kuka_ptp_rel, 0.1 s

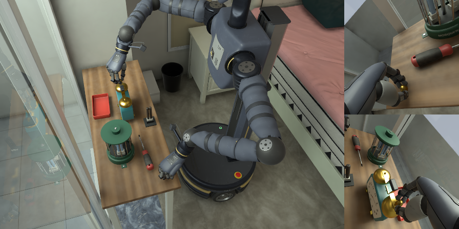R joints 90 37 -90 100 79 -54 17, 564 -54 169, 0 0 -100, 66 75 0, 10, tips 15 33 124, 24 58 125, 7 59 125, -10 42 59, -21 41 54. L joints 76 86 -110 127 25 -59 93, 413 395 15, 0 0 -100, -90 -43 0, 10, tips 15 -34 125, 24 -58 125, 6 -60 126, -10 -41 59, -21 -40 54. Torso joints 667. Base. Camera 517 990 1124, -13 -63 -77, -98 18 1

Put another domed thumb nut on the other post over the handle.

R: GRIP(0.0)
L: GRIP(0.0)
